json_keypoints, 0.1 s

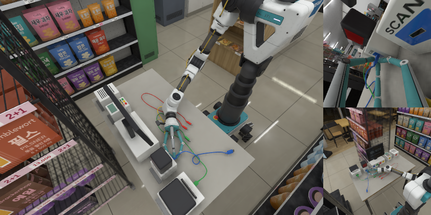R 667 126 41, 53 85 -8, -9 -4 -100, 9, tips 0 -14 197, 6 6 197, -6 7 197. Base. Camera 830 341 801, -30 -52 -80, -82 56 -6
{"arm": {"points": [603.5, 24.6, 50.9, 667.9, 126.7, 55.4, 665.4, 125.6, 27.1], "thumb": [0.0, -14.4, 197.3], "index": [6.0, 6.2, 196.8], "middle": [-5.8, 6.7, 196.9]}, "base": [0.0, 0.0, 0.000]}

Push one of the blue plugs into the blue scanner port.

{"arm": {"points": [585.4, 7.6, 55.7, 650.5, 110.0, 69.1, 646.7, 108.4, 24.2], "thumb": [0.0, -20.8, 198.7], "index": [14.0, 9.2, 198.3], "middle": [-16.4, 10.8, 198.4]}}
